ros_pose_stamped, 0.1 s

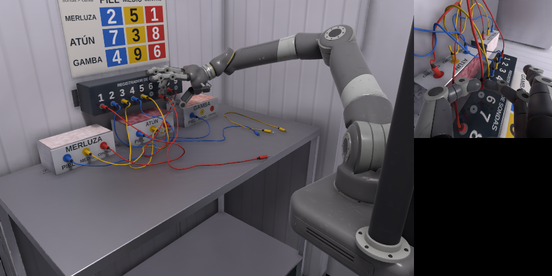R 762 159 166, 25 89 -38, -9 41 91, 4, tips 0 -16 158, 30 94 177, 0 11 161, -30 93 176. Base. Camera -266 682 475, 76 -52 -39, -58 -82 -2
pose: {position: {x: 0.7620, y: 0.1594, z: 0.1656}, orientation: {x: 0.031, y: 0.831, z: 0.541, w: 0.128}}
gripper: {position: 0.0038}
thumb: {thumb_x: 0.0000, thumb_y: -0.0162, thumb_z: 0.1584}
index: {index_x: 0.0303, index_y: 0.0940, index_z: 0.1767}
middle: {middle_x: 0.0000, middle_y: 0.0109, middle_z: 0.1610}
ring: {ring_x: -0.0303, ring_y: 0.0935, ring_z: 0.1764}
base: {forward: 0.0000, left: 0.0000, turn_left: 0.000}

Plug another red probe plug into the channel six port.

pose: {position: {x: 0.7756, y: 0.1631, z: 0.1649}, orientation: {x: 0.030, y: 0.833, z: 0.540, w: 0.117}}
gripper: {position: 0.0000}
thumb: {thumb_x: 0.0000, thumb_y: -0.0081, thumb_z: 0.1535}
index: {index_x: 0.0303, index_y: 0.0941, index_z: 0.1766}
middle: {middle_x: 0.0000, middle_y: -0.0021, middle_z: 0.1530}
ring: {ring_x: -0.0303, ring_y: 0.0938, ring_z: 0.1762}
